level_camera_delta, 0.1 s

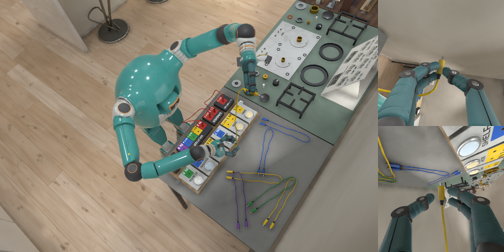R 54 1343 607, 77 52 38, -37 -12 92, 26, tips 0 -22 145, 12 21 147, -12 22 146. L 110 842 586, 2 17 -98, 2 -98 -17, 4, tips 0 10 145, 12 -10 146, -12 -11 146. Base. Camera 1475, -12 87 48, 99 13 0

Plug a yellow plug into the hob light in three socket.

R501499501500500500496t500501499i500499499m500498499 L499500500500500500496t500485493i500512495m500511496 B500500500
